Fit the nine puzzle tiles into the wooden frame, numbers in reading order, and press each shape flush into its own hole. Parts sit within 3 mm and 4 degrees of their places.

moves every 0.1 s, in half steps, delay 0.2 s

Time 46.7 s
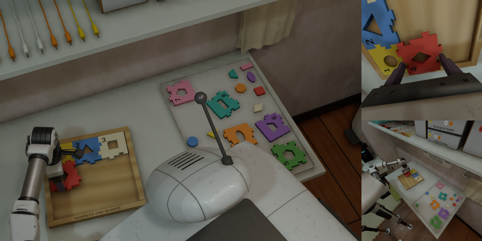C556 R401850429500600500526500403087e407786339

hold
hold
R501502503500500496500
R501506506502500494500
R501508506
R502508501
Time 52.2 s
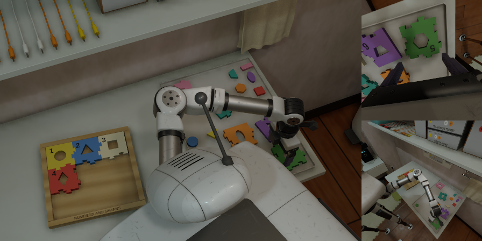C556 R582848452500600500535500406100e492778449

R518512505
hold
hold
hold
R496510502
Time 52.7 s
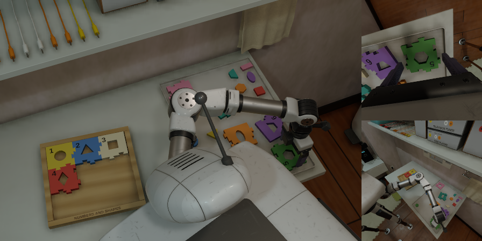C556 R590851453500600500536500407100e501780450

R495522504
R496526502
R500524500
R500518500
R500512500
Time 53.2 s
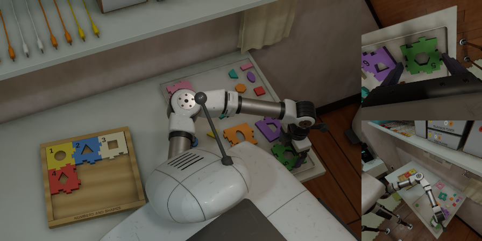C556 R589855453500600500535500407100e500782450

hold
R500502500
hold
hold
R500500500500500500497
hold
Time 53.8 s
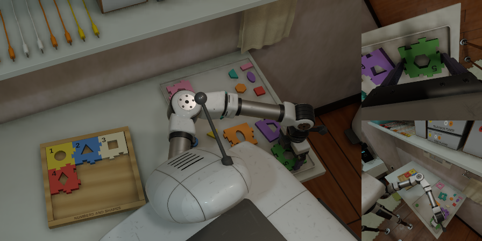C556 R589857453500600500535500407100e500783450

hold
R500500500500500500497
hold
R500500500500500500497
hold
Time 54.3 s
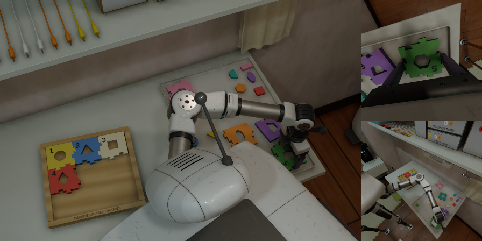C556 R589857453500600500535500406094e500783450

R500500500500500500497
hold
hold
hold
R500500500500500500497
R500500500500500500496
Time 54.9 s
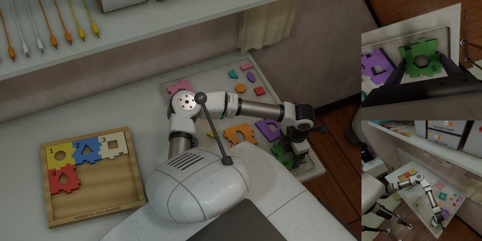C556 R589857453500600500535500407088e500783450

hold
hold
R500482500
R496464500
R473456497500508500500
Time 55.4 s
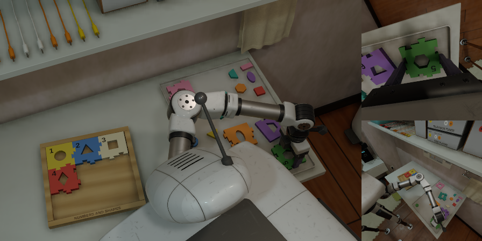C556 R589856453500600500535500407084e500783450

R445462493500516500500
R416470491500526500500
R393478488499532502500
R380486487499534502500
R374492488499536502500
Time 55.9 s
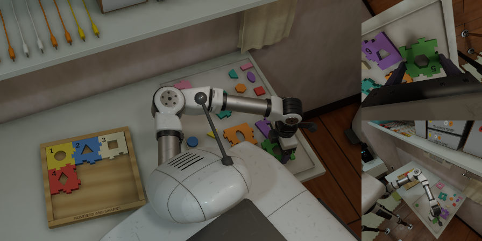C556 R576847452501600501522500402084e489778449

R373494487499538502500
R371496486499538502500
R371498486499538502500
R373500487499536502500
R373500487499536502500e387514420
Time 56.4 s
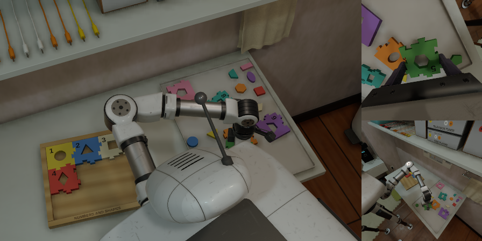C556 R539844448501600501484501401084e450776437

R371502486499538502500e391518408
R371502486499538502500e397518398
R371502486499538502500
R373502487499536502500
R374502485499536502500
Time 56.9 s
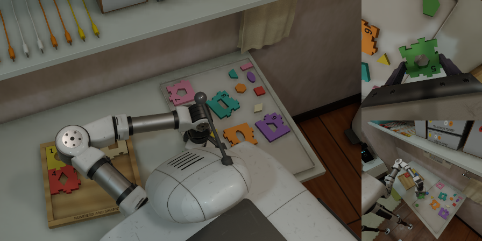C556 R509844444501600500455501411084e426779417

R372502484501538503500
R372502484501538503500
R374502485499536502500
R373502487499536502500
R373504487499538502500
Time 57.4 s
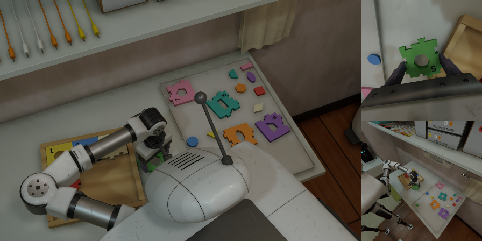C556 R475845440501600501427501431084e408784383

R376506486499538502500
R380508487499536502500
R387510487499534502500
R402510489499528502500
R420512491499524502500e502516463
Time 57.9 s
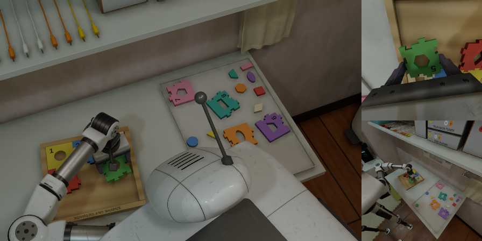C556 R439847437501600500407501462084e405788353

R442516494501518503500
R462516497501512503500
R479510499
R494504498500502500500
R500500500
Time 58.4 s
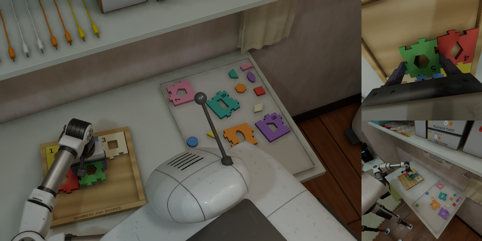C556 R425850435500600500403500476084e405791347

hold
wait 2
R500504500499500497500
R500508500498502496500
R500508500
R500508500
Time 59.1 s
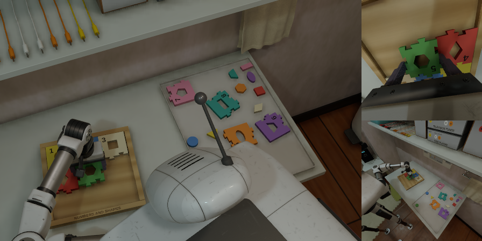C556 R425851435501600500403501476084e405792347

R500506500
R500506500
R500506500
R500506500
hold
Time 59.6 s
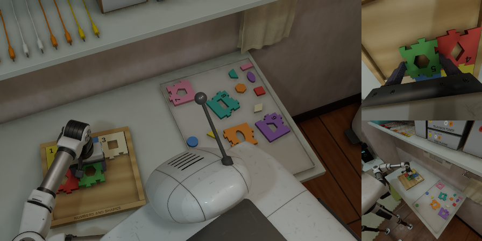C556 R425852435502600499403502477084e405793347

hold
hold
R500502500
R500502500500498500500
hold
hold
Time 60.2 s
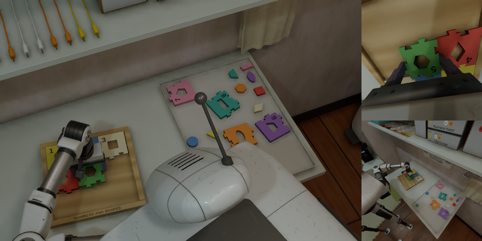C556 R425853435502600499403502477085e405793347

R500502500500500500511
hold
hold
hold
hold
hold
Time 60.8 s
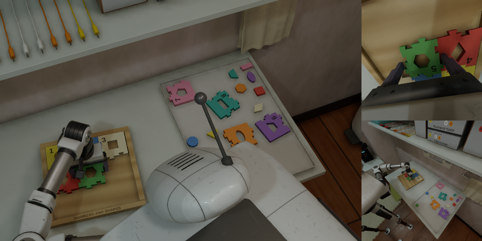C556 R425853435502600499403502476096e405793347

R509486504500496500504
R522472507500492500500
R545472512500482500500
R566478519501474498500
R589484529500466500500
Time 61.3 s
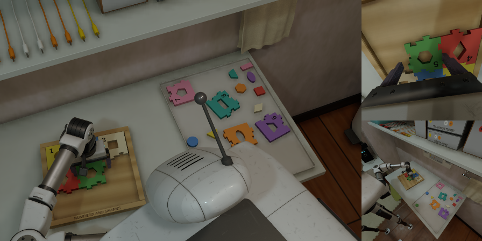C556 R428850436502600499404501472100e405792348

R605488532500458500500
R616492534502454501500
R620494535503452499500
R622496536501452498500
R622498536501452498500e525490616
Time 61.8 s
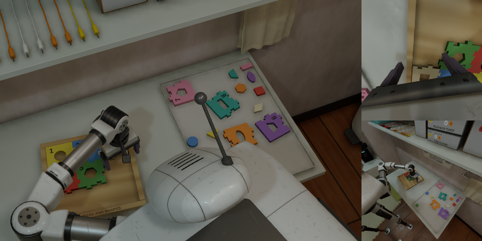C556 R454846444501600500420501440100e405787365

R622498536500452500500e535492623
R622498536501452498500
R622500536501452498500
R622500536501452498500
R624500537501452498500
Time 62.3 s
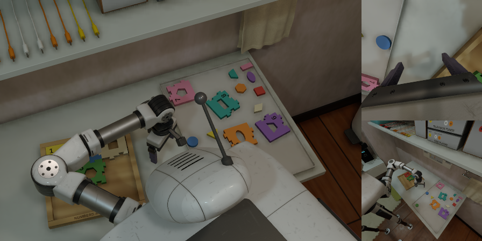C556 R487845453501600501454501411100e412783396

R622500536501450498500
R622502536501450498500
R620504535501452498500
R617506533501454498500
R608508532501458498500
